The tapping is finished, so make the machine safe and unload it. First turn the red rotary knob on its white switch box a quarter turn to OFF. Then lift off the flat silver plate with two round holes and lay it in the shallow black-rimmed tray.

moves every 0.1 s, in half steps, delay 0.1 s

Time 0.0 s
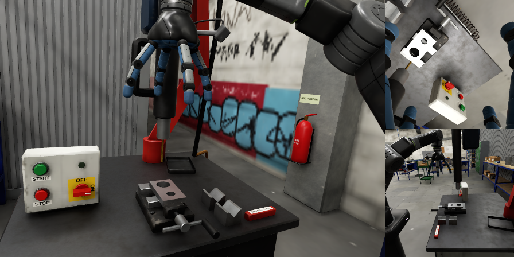C511 R490507371500600500410500456150t500414647i586500647m500586647r414500647e575476361

hold
R492512501500494500500t500506500i494500500m500494500r506500500e496496495
R476532503503486500500t500512500i489500500m500489500r511500500e486496492
R459558506507478497500t500511500i489500500m500489500r511500500
R447576509508470499500t500509499i490500499m500490499r510500499
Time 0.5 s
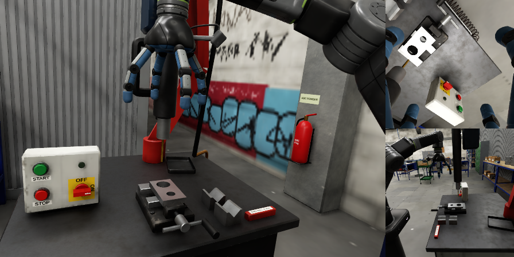C511 R487510371500600501413501451138t500423647i577500647m500577647r423500647e575475360

R436592511510464497500t500506500i489500500m500489500r511500500
R428602513510458497500t500505500i496500500m500496500r504500500
R423610512510456497500t500505500i495500500m500495500r505500500
R423610512511456498500t500499500i496500500m500496500r504500500
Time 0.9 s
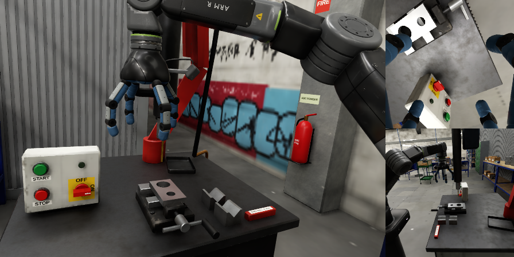C511 R475528373502600507427506432120t500432647i567500647m500567647r433500647e566481363

R426604511511458498500t500506501i481500500m500481500r519500500e440554516
R431596510511460498500t500501500i499500500m500499500r501500500
R440586512508466499500t500505500i496500500m500496500r504500500
R447576509508468499500t500501499i508500499m500508499r492500499
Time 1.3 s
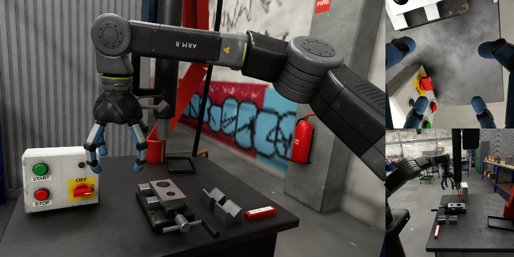C511 R462547375501599513448512416107t500435647i558500647m500558647r442500647e554491366

R453566508506474499500
R459558506506476499500
R468546504504482501500i502500500m500502500r498500500
R475536504504486501500
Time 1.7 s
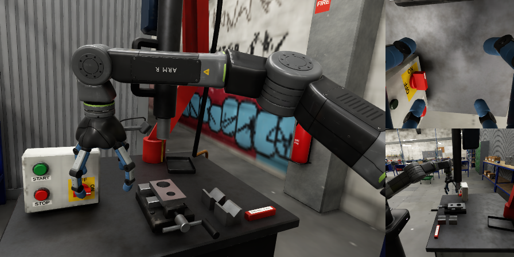C511 R453559377500599517463516408111t500436646i564500646m500564646r436500646e546498366

R485524504503490500500
R492512501
hold
hold
